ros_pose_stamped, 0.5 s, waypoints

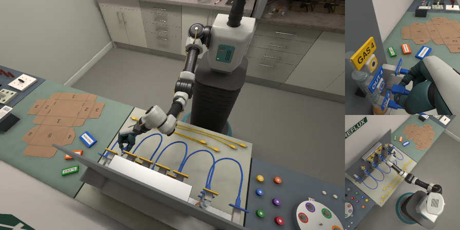R 740 -291 1023, 62 -2 -78, -2 -100 0, 2, tips 15 36 124, 16 60 125, 7 45 63, -10 43 56, -22 42 51. Base. Camera 905 31 1679, -52 -24 -82, -37 93 -4
pose: {position: {x: 0.7399, y: -0.2911, z: 1.0230}, orientation: {x: 0.943, y: -0.011, z: 0.331, w: 0.005}}
gripper: {position: 0.0016}
thumb: {thumb_x: 0.0151, thumb_y: 0.0361, thumb_z: 0.1241}
index: {index_x: 0.0155, index_y: 0.0605, index_z: 0.1251}
middle: {middle_x: 0.0068, middle_y: 0.0448, middle_z: 0.0631}
ring: {ring_x: -0.0105, ring_y: 0.0432, ring_z: 0.0558}
little: {little_x: -0.0219, little_y: 0.0418, little_z: 0.0510}
base: {forward: 0.0000, left: 0.0000, turn_left: 0.000}

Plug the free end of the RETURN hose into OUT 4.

pose: {position: {x: 0.7546, y: -0.2918, z: 1.0236}, orientation: {x: 0.946, y: -0.015, z: 0.325, w: 0.006}}
gripper: {position: 0.0000}
thumb: {thumb_x: 0.0182, thumb_y: 0.0656, thumb_z: 0.1103}
index: {index_x: 0.0206, index_y: 0.0315, index_z: 0.1111}
middle: {middle_x: 0.0068, middle_y: 0.0448, middle_z: 0.0630}
ring: {ring_x: -0.0107, ring_y: 0.0436, ring_z: 0.0555}
little: {little_x: -0.0212, little_y: 0.0409, little_z: 0.0518}
base: {forward: 0.0000, left: 0.0001, turn_left: 0.000}
